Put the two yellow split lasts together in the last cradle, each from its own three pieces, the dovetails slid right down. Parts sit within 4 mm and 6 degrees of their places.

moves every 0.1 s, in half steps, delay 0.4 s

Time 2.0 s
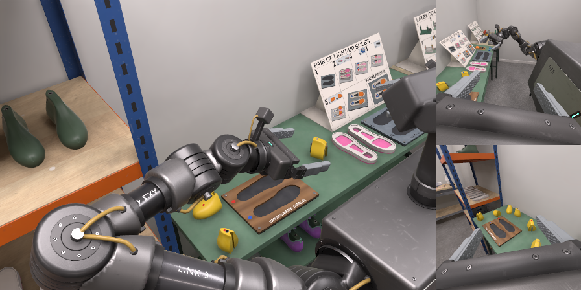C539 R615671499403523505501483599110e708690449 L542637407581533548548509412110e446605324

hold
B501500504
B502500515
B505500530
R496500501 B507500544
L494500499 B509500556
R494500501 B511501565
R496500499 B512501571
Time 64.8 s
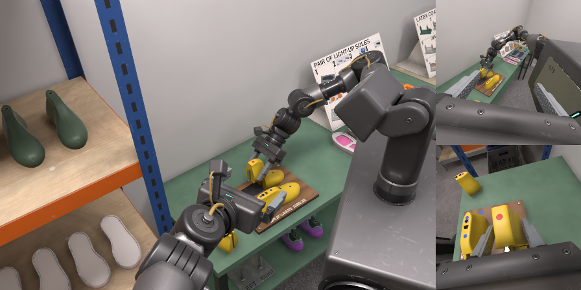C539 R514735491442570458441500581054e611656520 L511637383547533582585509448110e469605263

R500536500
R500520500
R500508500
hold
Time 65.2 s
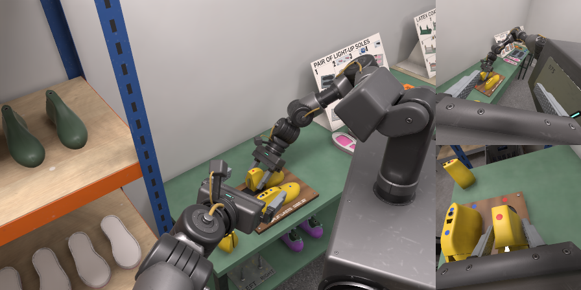C539 R514746491442570458441500581054e607659520 L511637383547533582585509448110e469605263

hold
hold
R500502500500500500514
R500502500500500500508
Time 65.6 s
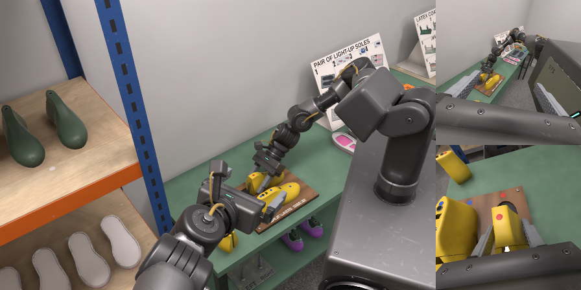C539 R514749491442570458441500581054e605661520 L511637383547533582585509448110e469605263

hold
hold
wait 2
R500484500
R500464500
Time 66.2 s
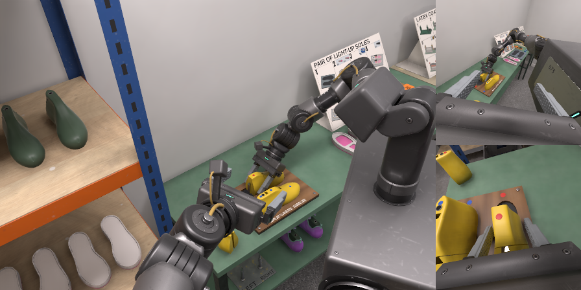C539 R514750491442570458441500581062e605662520 L511637383547533582585509448110e469605263

R500432500
R500408498
R497400492502504498500
R494412483501510496517
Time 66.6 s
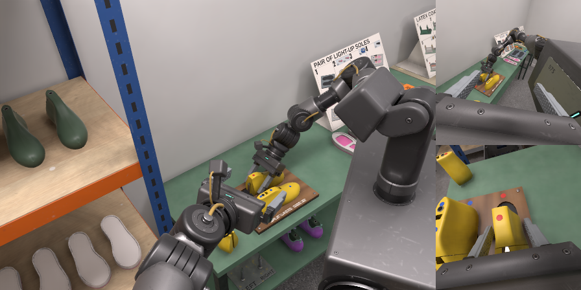C539 R514748491442570458441500581062e605661520 L511637383547533582585509448110e469605263

R485442466503520494500
R477470451505528491500
R472490439505534489500e453494510
R471498435504538487500
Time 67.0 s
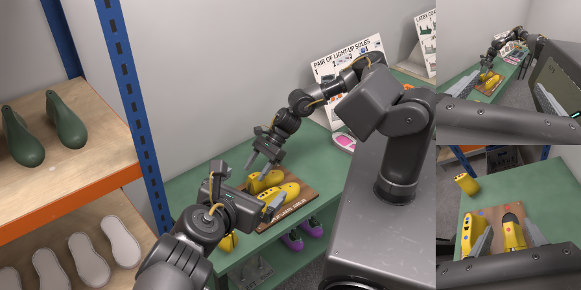C539 R514731490442570460443500582062e611656520 L511637383547533582585509448110e469605263

R473500433504540487500
R473502433504540487500
R473502435504540485500
R473502435502540486500
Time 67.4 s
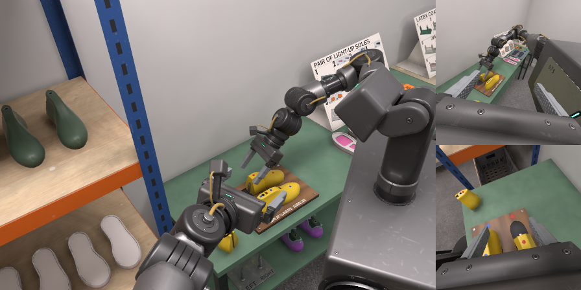C539 R509725481440575473460500592079e609654520 L511637383547533582585509448110e469605263

R475500433500540486500e297448461
R475500433500540486500e274426428
R475498435500540486500
R475500435500540486500
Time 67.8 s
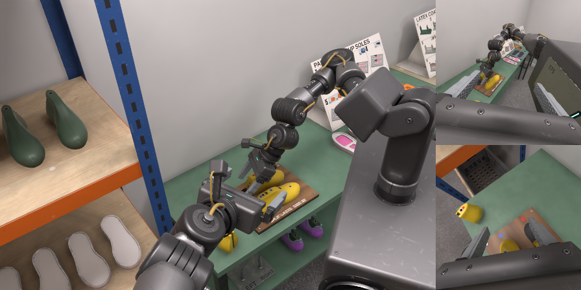C539 R504726468442581492486500599079e586653521 L511637383547533582585509448110e469605263

R477500433500542486500e322418351
R477500433500542486500e353416340
R477500433498542486500e391432349
R479502434496540486500e422460373
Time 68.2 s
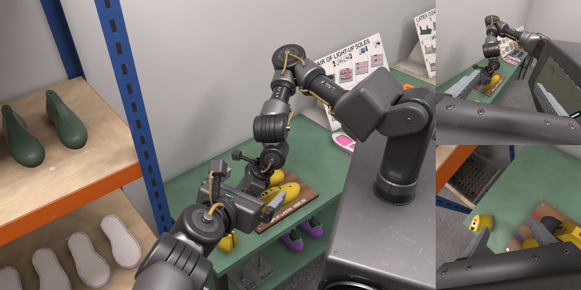C539 R499726454449586505512501599079e547641509 L511637383547533582585509448110e469605263

R484514442494536489500e447486408
R488524453495528491500e461510433
R492532471497518494500
R494530485497508496500
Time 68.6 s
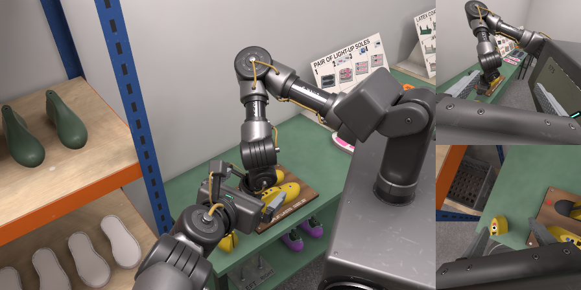C539 R495726441460590517539500592079e518627480 L511637383547533582585509448110e469605263

R497520496
hold
hold
hold
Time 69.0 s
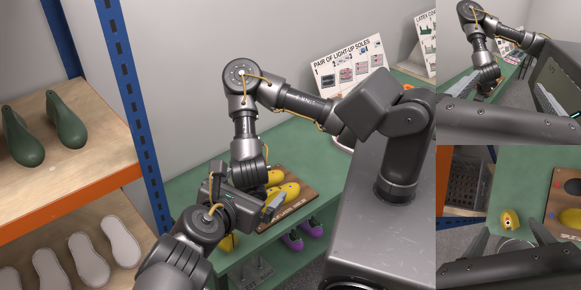C539 R492730433468592521554500584079e509627465 L511637383547533582585509448110e469605263

hold
R500512500
R498530502
R497556505
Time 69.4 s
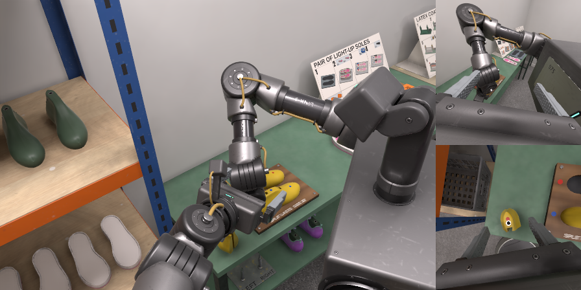C539 R492732432469593520554500584079e508629465 L511637383547533582585509448110e469605263

R495572505
R495576505
R497566505
R498544502
R500524502
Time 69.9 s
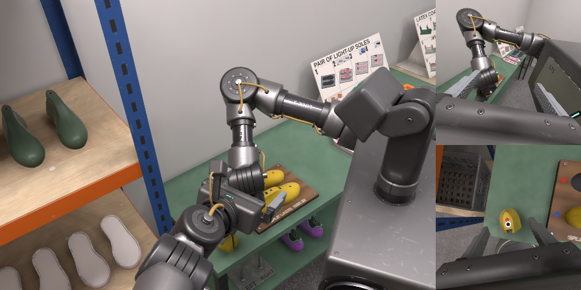C539 R492737433469593520554500584079e507635465 L511637383547533582585509448110e469605263

R500508500
hold
hold
R500500500500502500461
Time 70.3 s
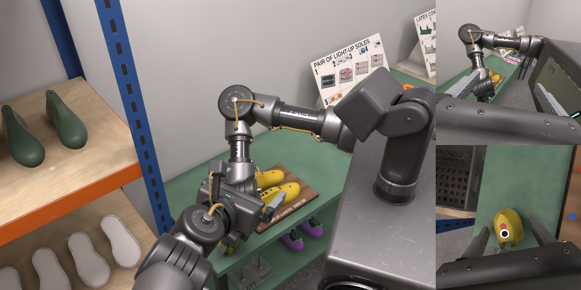C539 R491750434469593520554500584079e506647466 L511637383547533582585509448110e469605263

hold
hold
hold
hold
hold
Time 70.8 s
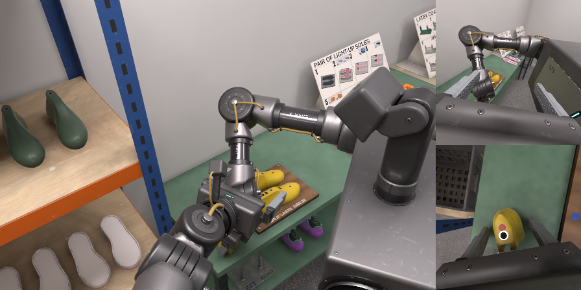C539 R491752434469593520555500584079e506648466 L511637383547533582585509448110e469605263

hold
hold
R500486500e497482494
R500470500
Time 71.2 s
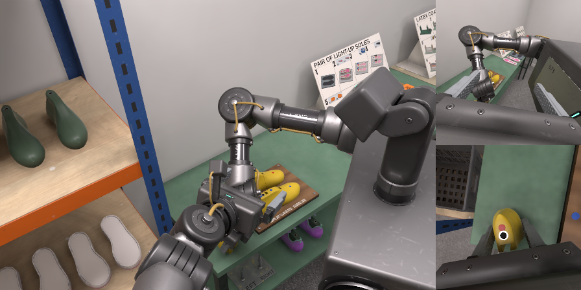C539 R491752434469593521555500583053e506648466 L511637383547533582585509448110e469605263

R500442500
R502422500
R500408500
R500410500
R500428500
R500452500
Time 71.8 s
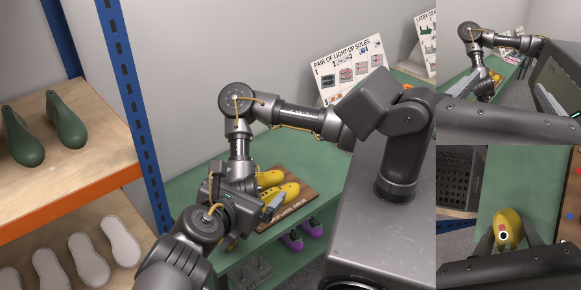C539 R491746434469593520555500583053e506643466 L511637383547533582585509448110e469605263

R500476500
hold
hold
hold
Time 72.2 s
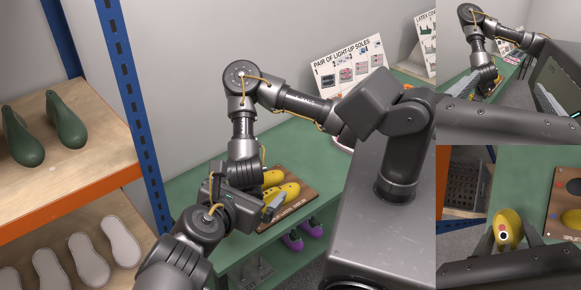C539 R491730433469593520555500584053e509628467 L511637383547533582585509448110e469605263

R503498508500494500500
R506498517500488500500e515496524
R509498535500478500500e531498552
R512498547500468502500
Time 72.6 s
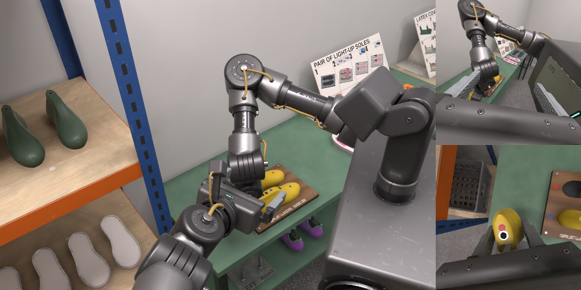C539 R491727433469593520555500583053e510625467 L511637383547533582585509448110e469605263

R516498556500462500500
R518500560500460500500
R516500560500460500500
R516498558500460500500
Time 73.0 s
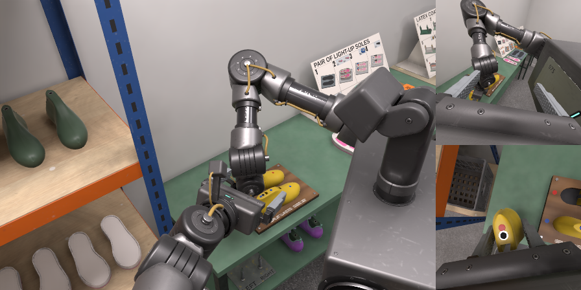C539 R492726438467593517546500589053e513625472 L511637383547533582585509448110e469605263

R516498560500458500500
R516498560498458500500
R518498558498458500500
R516496558500460502500e609520558
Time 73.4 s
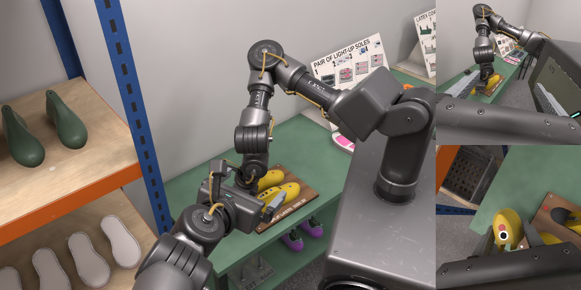C539 R495726449463593508521500598053e527629492 L511637383547533582585509448110e469605263

R516498560500458502500e603514545
R516498558500458500500e594514536
R518498558500458500500
R518498558500460500500
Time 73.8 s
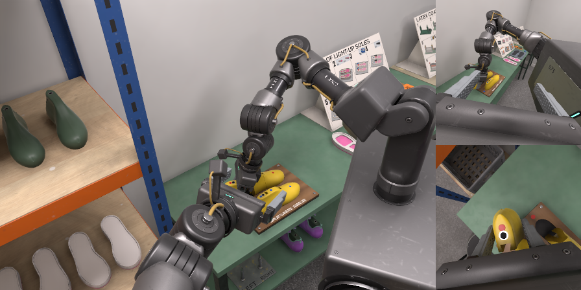C539 R498726461463593497493500600053e549635510 L511637383547533582585509448110e469605263

R520502560500460500500
R520506556500464500500
R520522546500472500500
R519536534502480500500
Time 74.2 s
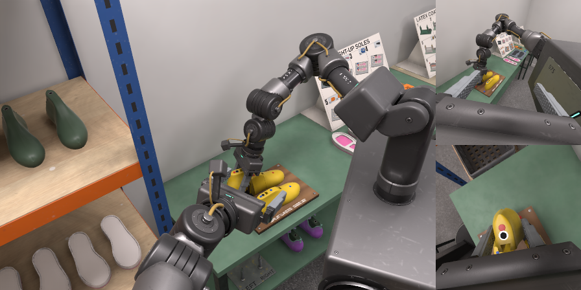C539 R501726473465593487465500594053e568638518 L511637383547533582585509448110e469605263

R515540522
R510532513500496500500
R505518505
hold
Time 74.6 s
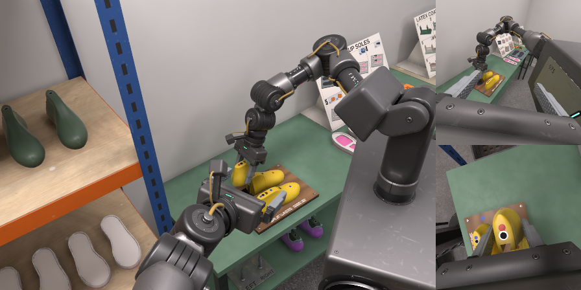C539 R505729483469593479445501584053e579641520 L511637383547533582585509448110e469605263

R502500498
hold
hold
hold
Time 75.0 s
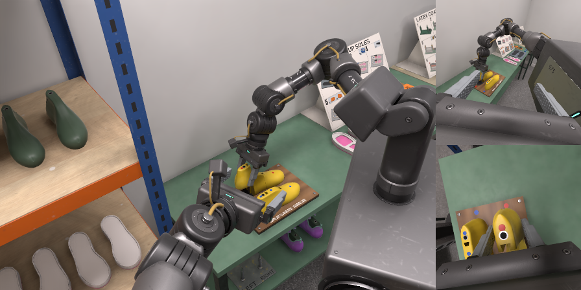C539 R507734486470593478442500582053e581644521 L511637383547533582585509448110e469605263

R502504502
R503512504
R503520504502500502500
R502526502
R502540500e488514498
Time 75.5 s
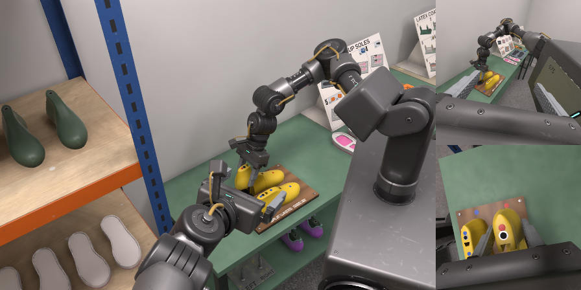C539 R507735486470593478443500582053e581644521 L511637383547533582585509448110e469605263

R500550500
R500550500
R502542502
R502530500
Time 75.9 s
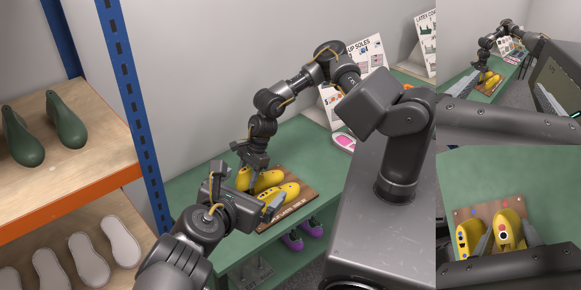C539 R507738486469593479442499582053e581646521 L511637383547533582585509448110e469605263

R500518500
hold
hold
hold
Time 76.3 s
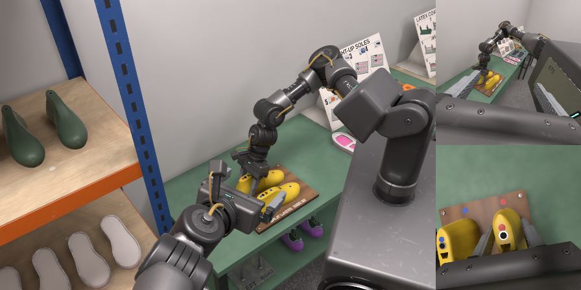C539 R507748486469593479442499582053e578650520 L511637383547533582585509448110e469606263

hold
R500502500500500500514
R500502500500500500508
hold
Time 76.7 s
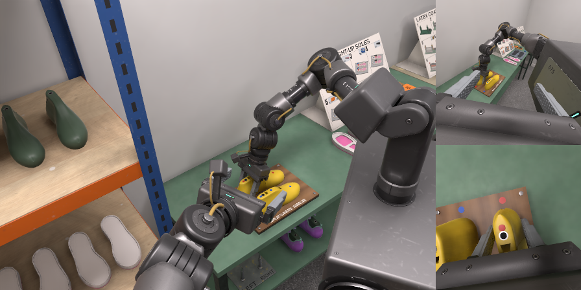C539 R507750486469593479442499582053e577652520 L511637383547533582585509448110e469606263

hold
hold
hold
R502488500
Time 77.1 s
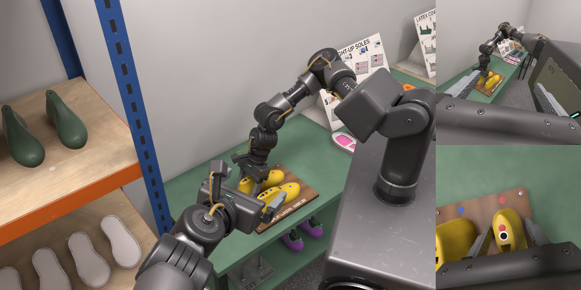C539 R507750486469593479442499582061e577652520 L511637383547533582585509448110e469606263

R500472500
R500446500
R500424498500500500540
R506408497500500500540
R511404494500500500540
R528412486500498498532
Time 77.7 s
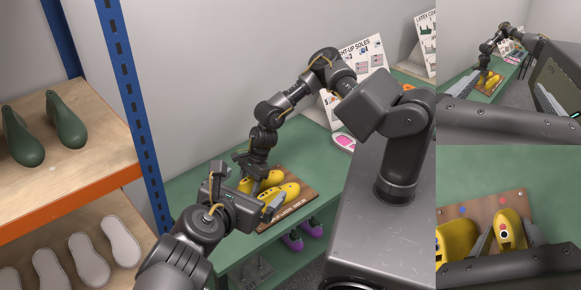C539 R507748486469593479442499582061e578651521 L511637383547533582585509448110e469606263

R545424478
R559438472
R562448469500500500500
R551464475
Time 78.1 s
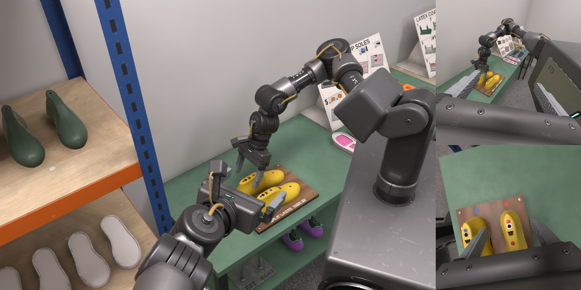C539 R508731486469593479443499582092e584644521 L511637383547533582585509448110e469606263

R536476483
R517490492
hold
hold
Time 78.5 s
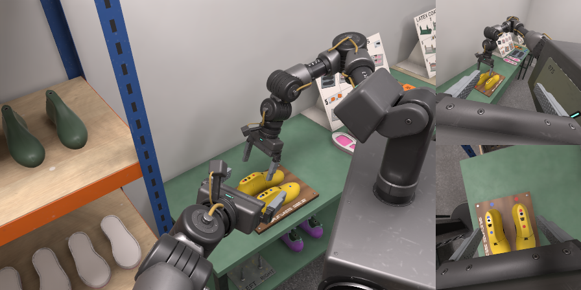C539 R519718481469593479442499581110e594640521 L511637383547533582585509448110e469606263

hold
hold
hold
hold
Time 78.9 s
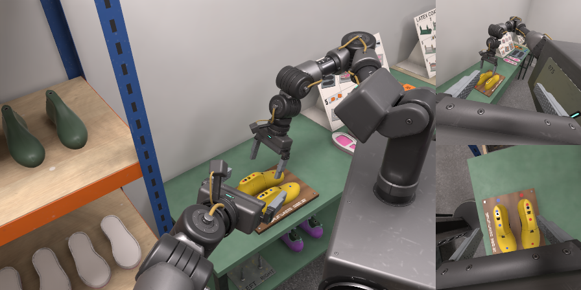C539 R523715479469593479442499581110e598640521 L511637383547533582585509448110e469606263

hold
hold
hold
hold
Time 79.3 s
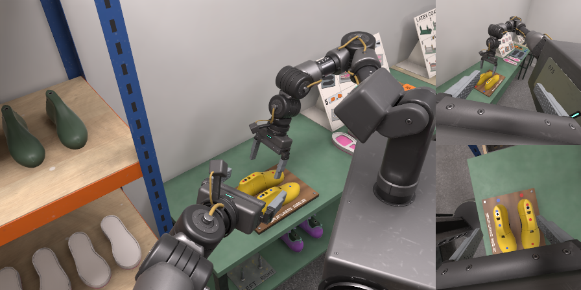C539 R523715479469593479442499581110e598640521 L511637383547533582585509448110e469606263

hold
hold
hold
hold
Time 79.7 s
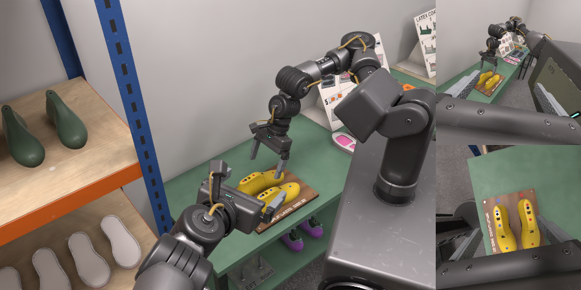C539 R523715479469593479442499581110e598640521 L511637383547533582585509448110e469606263

done
